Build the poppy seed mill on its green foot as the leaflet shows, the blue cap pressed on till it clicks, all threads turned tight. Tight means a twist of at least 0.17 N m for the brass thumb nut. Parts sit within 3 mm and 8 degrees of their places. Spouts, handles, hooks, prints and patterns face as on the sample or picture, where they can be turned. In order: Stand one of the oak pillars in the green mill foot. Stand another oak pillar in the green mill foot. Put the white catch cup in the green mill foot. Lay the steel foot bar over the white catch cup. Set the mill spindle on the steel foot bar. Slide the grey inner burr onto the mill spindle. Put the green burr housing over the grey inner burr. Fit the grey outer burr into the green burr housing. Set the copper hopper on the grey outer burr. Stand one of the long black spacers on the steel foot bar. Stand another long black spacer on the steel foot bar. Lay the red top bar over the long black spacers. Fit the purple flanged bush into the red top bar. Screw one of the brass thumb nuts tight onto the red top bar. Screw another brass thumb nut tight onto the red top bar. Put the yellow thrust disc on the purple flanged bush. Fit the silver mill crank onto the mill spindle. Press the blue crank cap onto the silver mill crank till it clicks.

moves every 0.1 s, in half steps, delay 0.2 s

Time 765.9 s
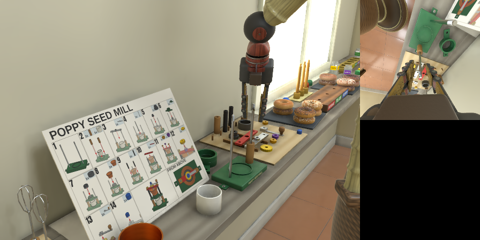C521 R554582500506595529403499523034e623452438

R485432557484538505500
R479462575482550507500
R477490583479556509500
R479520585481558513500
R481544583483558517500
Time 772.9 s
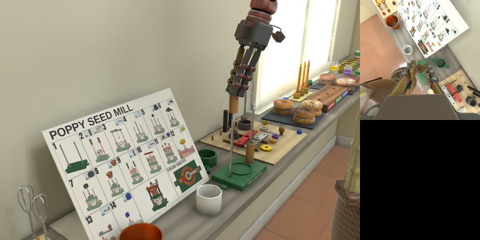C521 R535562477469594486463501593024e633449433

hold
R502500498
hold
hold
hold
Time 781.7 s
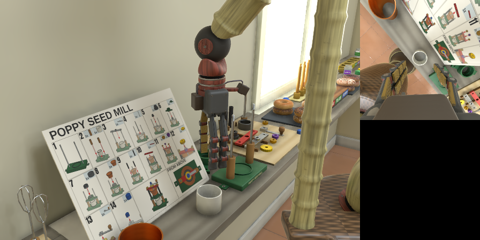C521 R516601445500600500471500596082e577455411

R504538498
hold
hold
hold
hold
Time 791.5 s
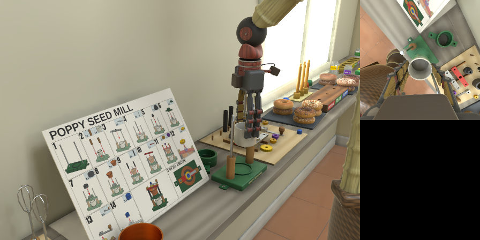C521 R546599488500600500471500596066e610457446

R496538504
R498520500
hold
hold
hold
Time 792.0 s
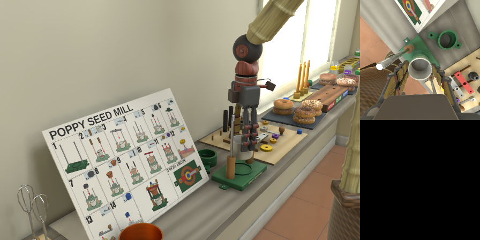C521 R545607489500600500471500596066e605460450

hold
R502504500
R502514500
R502528498
R500538498
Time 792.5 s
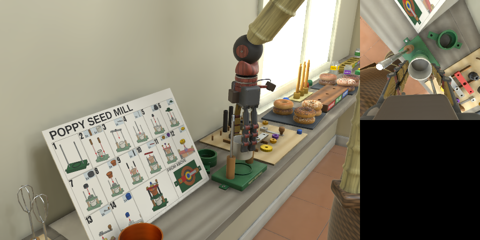C521 R545609489500600500471500596066e604461451

R502538498
R502530498
R502518498
R502514496
R502510496
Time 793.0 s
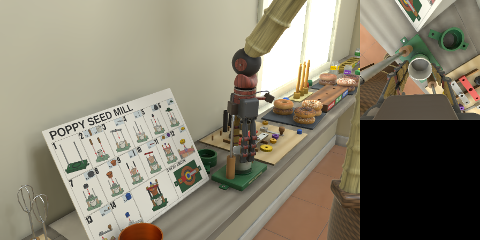C521 R544617489500600500471500596066e599465454

R502508498
hold
R502500498
hold
hold
R502500498500500500510
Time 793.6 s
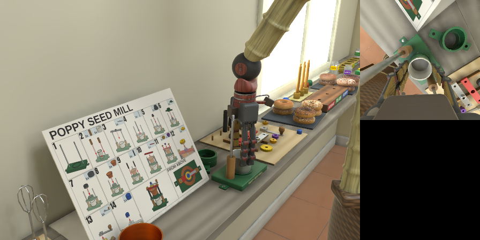C521 R544619489499600500471500596066e597466455

hold
hold
hold
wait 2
R502490496
R502480496
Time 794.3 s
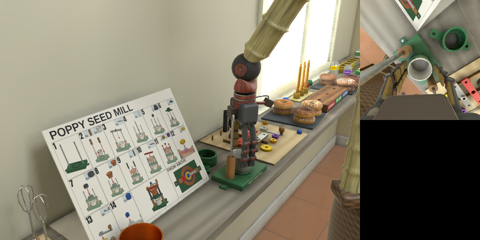C521 R544620489500600500471500596076e597466455

R502462498
R502442498
R502426498
R502418498
R502418498
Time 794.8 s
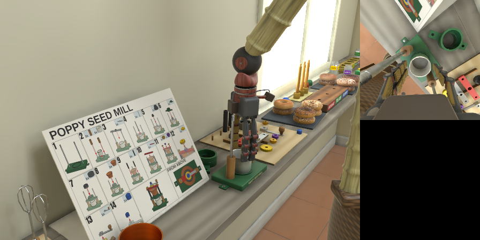C521 R544611489499600500471500596076e603461451

R500416500
R500416500
R502416502
R509420511500496498460
R514422527500490500460
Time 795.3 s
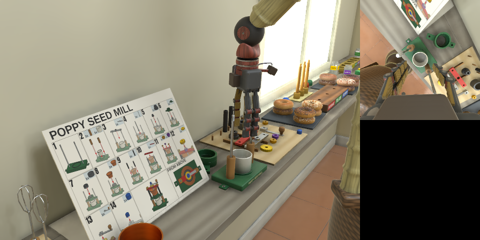C521 R545591489499600500471499596076e614454444

R523428545500484500460
R530436560500478500500
R536452568500476498500
R536472570502476498500
R536492570502476500464
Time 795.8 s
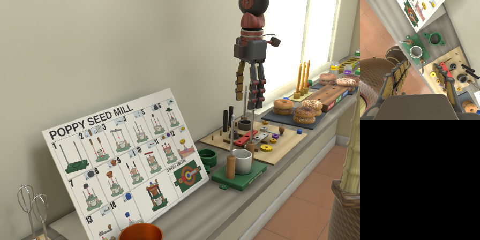C521 R550573500499600500459500591073e621451443

R536504570502474500500
R536516570502474500500
R536524570502474498500
R538544568502476498500
R536562570502476500500
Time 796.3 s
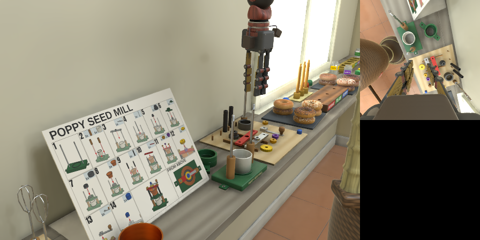C521 R558573518499600500440500580034e619453451

R536582566502476500500
R534590566502476500500
R531592556504480500500
R524588540504486500500
R515584521504492500500
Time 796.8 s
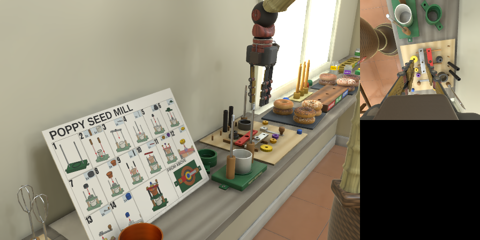C521 R567594538500600500423500564034e614462468

R506582504502496500500
R502574498
R500564496
R502544498
R502520496
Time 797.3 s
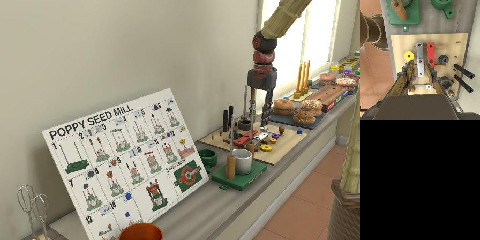C521 R569613541500600500421500561034e609470478

hold
hold
hold
R502510500
R502524500
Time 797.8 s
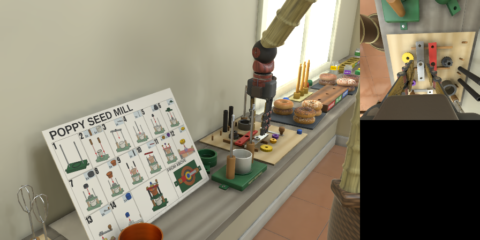C521 R569617541500600501421499561034e608471479

R502534500
R500532500500500500483
R502520498
R502508496
hold
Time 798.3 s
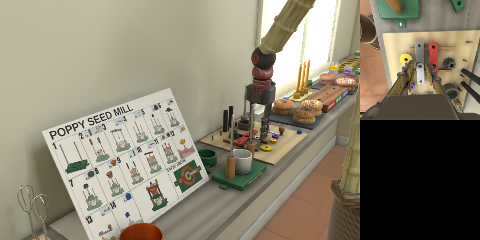C521 R569625541500600500421500561034e605476483

hold
hold
hold
R502498498
hold
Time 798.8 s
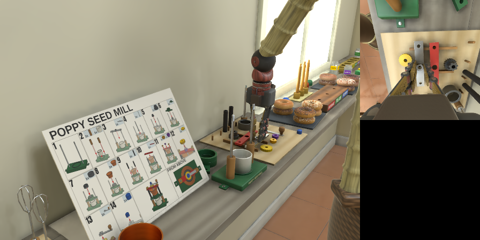C521 R569625541500600501421500561020e605476483

R502498498500500500496
hold
hold
R502498498500500500514
hold
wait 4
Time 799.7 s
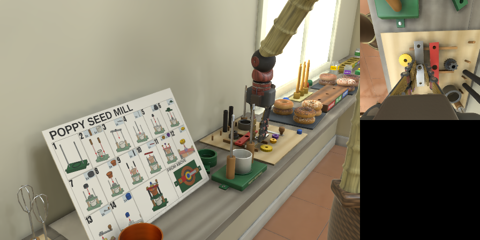C521 R569625541500600500421500561027e605476483

hold
hold
R502494498
R502490498
R502480498
R502470498
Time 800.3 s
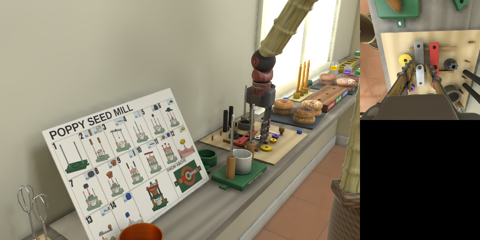C521 R569625541500600501421500561034e606475483

R502466498
R502466498
R500472498
hold
hold
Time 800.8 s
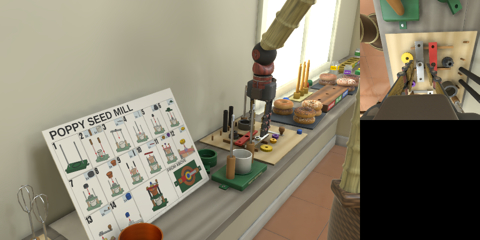C521 R569618541500600501421499561034e608472479

hold
hold
R504494498
hold
R502496498
hold
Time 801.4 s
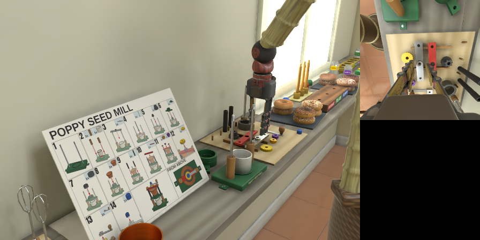C521 R569617541500600501421500561034e608472479

hold
hold
hold
R502510498
R502522498
R504532496
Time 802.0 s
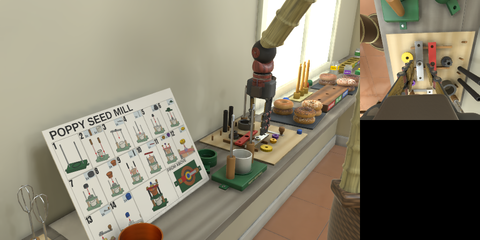C521 R569618541500600501421500561034e607472480

R502530498502500500483
R502522496
R502510496
hold
hold
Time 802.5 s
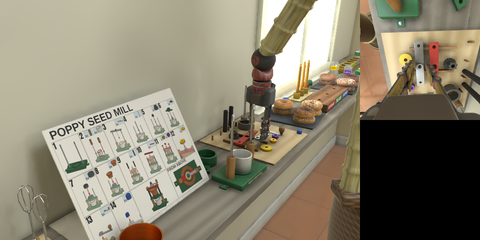C521 R569625541500600501421499561034e605476483

hold
hold
hold
hold
R502496498500500500496
